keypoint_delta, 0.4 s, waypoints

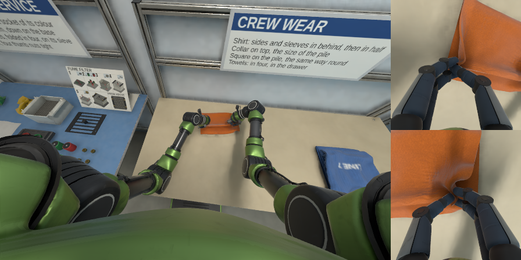R 276 803 511, 2 98 19, 100 -2 2, 0, tips 0 -11 145, 12 3 146, -12 1 146. L 54 797 491, 3 95 30, 97 -11 23, 0, tips 0 -4 142, 12 -4 147, -12 4 142. Base. Head 6 60. Camera 1654, 0 87 49, 100 0 0

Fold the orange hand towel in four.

R501521492499502483499502483t500533478i500475484m500474484 L500523485499503490499502490t500474480i500528483m500516490 B500500500 E499500
